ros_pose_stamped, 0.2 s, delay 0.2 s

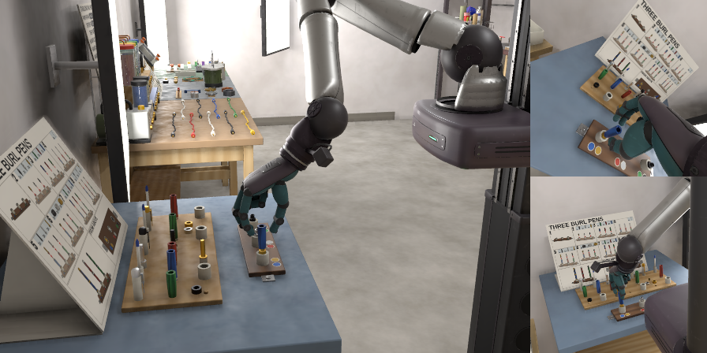R 491 133 88, 4 -5 -100, 100 8 4, 29, tips 14 25 124, 23 69 125, 6 69 125, -10 41 65, -21 39 59. Base. Camera 542 1093 514, -6 -95 -32, -100 7 -1
pose: {position: {x: 0.4908, y: 0.1327, z: 0.0880}, orientation: {x: 0.680, y: 0.733, z: -0.005, w: 0.034}}
gripper: {position: 0.0289}
thumb: {thumb_x: 0.0145, thumb_y: 0.0249, thumb_z: 0.1242}
index: {index_x: 0.0234, index_y: 0.0688, index_z: 0.1248}
middle: {middle_x: 0.0060, middle_y: 0.0689, middle_z: 0.1248}
ring: {ring_x: -0.0099, ring_y: 0.0413, ring_z: 0.0648}
little: {little_x: -0.0213, little_y: 0.0391, little_z: 0.0593}
base: {forward: 0.0000, left: 0.0000, turn_left: 0.000}

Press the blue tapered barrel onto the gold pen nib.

pose: {position: {x: 0.4709, y: 0.1309, z: 0.1092}, orientation: {x: 0.679, y: 0.733, z: -0.006, w: 0.034}}
gripper: {position: 0.0293}
thumb: {thumb_x: 0.0144, thumb_y: 0.0250, thumb_z: 0.1242}
ring: {ring_x: -0.0099, ring_y: 0.0402, ring_z: 0.0660}
little: {little_x: -0.0206, little_y: 0.0388, little_z: 0.0597}
base: {forward: -0.0002, left: 0.0000, turn_left: 0.000}
